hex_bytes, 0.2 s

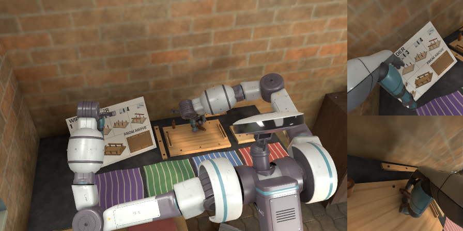R 141 1235 1387, 15 99 -5, 53 -3 84, 14, tips 24 34 133, 26 83 135, 9 54 93. L -364 1015 1123, 0 100 0, 22 0 -97, 119, tips 21 14 152, 30 -130 154, 6 -130 154. Base. Camera 1261, -1 63 77, 100 1 0

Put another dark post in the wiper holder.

8077FE826800800800E0C800800800800800800800800800800800800800800800000800800800800800800800800800800800800
